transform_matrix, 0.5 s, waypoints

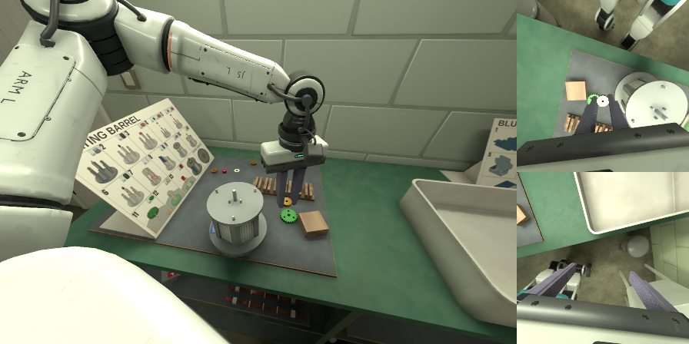R 383 -348 289, 0 0 -100, 0 -100 0, 128. L 441 147 158, 1 0 -100, -74 67 -1, 25. Head 32 38. Camera 143 46 489, 67 42 -62, 53 -85 0
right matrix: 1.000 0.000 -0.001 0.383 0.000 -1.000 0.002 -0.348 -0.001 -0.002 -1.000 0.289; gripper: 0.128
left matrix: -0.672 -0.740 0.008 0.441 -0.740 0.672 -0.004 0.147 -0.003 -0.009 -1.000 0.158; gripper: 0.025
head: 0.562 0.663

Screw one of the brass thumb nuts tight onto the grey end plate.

right matrix: 1.000 -0.002 0.000 0.383 -0.002 -1.000 0.001 -0.348 0.000 -0.001 -1.000 0.289
left matrix: -0.214 -0.977 0.001 0.436 -0.977 0.214 0.003 0.236 -0.003 0.000 -1.000 0.189; gripper: 0.017
